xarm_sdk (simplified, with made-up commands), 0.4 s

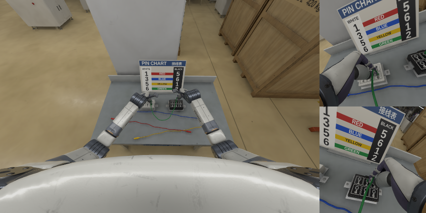R 609 -138 84, 7 28 -96, 98 -18 2, 0, tips 13 39 125, 17 50 125, 7 44 69, -10 41 62, -21 40 56. L 578 69 85, 7 -28 -96, -99 -16 -3, 0, tips 13 -40 126, 16 -55 127, 6 -44 69, -10 -41 62, -21 -40 56. Base. Head 0 58. Camera 111 0 750, 54 0 -84, 0 -100 0
right.set_servo_cartesian([608.9, -138.3, 84.1, 178.8, -16.8, 79.8])
right.set_gripper_position(0)
right.move_thumb(13.3, 39.1, 125.2)
right.move_index(16.8, 50.3, 125.3)
right.move_middle(6.6, 43.7, 69.5)
right.move_ring(-9.7, 41.2, 61.7)
right.move_little(-21.0, 39.7, 55.8)
left.set_servo_cartesian([577.8, 69.0, 85.1, -178.4, -16.8, -81.0])
left.set_gripper_position(0)
left.move_thumb(13.0, -40.0, 125.8)
left.move_index(15.9, -55.4, 126.6)
left.move_middle(6.4, -43.5, 69.5)
left.move_ring(-9.9, -41.2, 61.8)
left.move_little(-21.1, -39.9, 56.1)
base.move(0.0, 0.0, 0.0)
head.move(0.0, 57.9)

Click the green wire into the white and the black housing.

right.set_servo_cartesian([609.8, -137.4, 64.0, 180.0, -16.2, 79.5])
right.move_thumb(15.3, 51.1, 122.2)
right.move_index(17.9, 42.8, 122.3)
right.move_middle(6.6, 43.7, 66.9)
right.move_ring(-9.7, 41.7, 59.3)
right.move_little(-21.2, 40.8, 53.4)
left.set_servo_cartesian([576.8, 70.4, 68.6, -179.8, -16.1, -80.6])
left.move_thumb(15.0, -49.4, 123.5)
left.move_index(17.3, -44.5, 123.3)
left.move_middle(6.4, -43.6, 68.9)
left.move_ring(-10.0, -41.2, 61.7)
left.move_little(-20.6, -39.9, 56.3)
base.move(0.0, -0.2, 0.0)
head.move(-0.1, 57.9)
